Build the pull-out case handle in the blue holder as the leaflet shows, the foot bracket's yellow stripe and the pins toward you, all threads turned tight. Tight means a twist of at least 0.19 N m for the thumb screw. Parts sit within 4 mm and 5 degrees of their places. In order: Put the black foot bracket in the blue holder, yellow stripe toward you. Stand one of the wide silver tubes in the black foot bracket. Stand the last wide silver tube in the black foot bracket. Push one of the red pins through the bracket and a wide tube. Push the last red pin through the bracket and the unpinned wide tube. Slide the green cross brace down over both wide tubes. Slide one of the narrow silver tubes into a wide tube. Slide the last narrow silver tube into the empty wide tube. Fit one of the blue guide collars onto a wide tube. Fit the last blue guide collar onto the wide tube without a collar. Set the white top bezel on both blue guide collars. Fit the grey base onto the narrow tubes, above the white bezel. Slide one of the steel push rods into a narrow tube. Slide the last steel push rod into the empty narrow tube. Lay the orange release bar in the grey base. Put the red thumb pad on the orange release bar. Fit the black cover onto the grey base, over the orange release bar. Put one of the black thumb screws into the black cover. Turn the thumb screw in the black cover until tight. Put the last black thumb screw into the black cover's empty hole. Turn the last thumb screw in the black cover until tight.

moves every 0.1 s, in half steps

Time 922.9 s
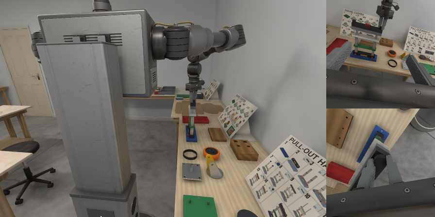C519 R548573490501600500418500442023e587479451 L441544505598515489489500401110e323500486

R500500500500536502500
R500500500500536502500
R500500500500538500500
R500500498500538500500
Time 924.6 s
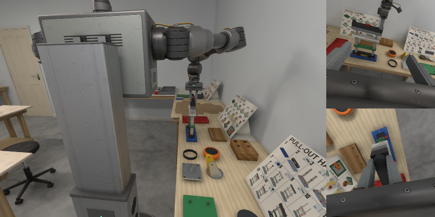C519 R548573490500600500403500523023e588481450 L441544505598516489489500401110e323500486

R502500494500454500500
R502500498500412500500e500492500
R500500500500390500500
R498500502500386500500
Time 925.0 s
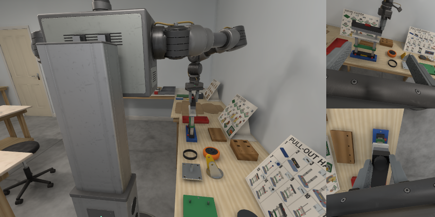C519 R548573489500600500404500471034e588479450 L441544505598515489489500401110e323499486

R500502500500388500500e500492500
R500500500500386500500
R500498500500386500500
R500500498500386500500e496490502
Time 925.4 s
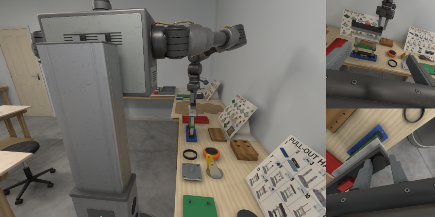C519 R548573489500600500457500410034e588478450 L441544505598515489489500401110e323499486

R500500500500386500500
R500498500500386500500
R500498500500388500500
R500500500500388500500e500490500
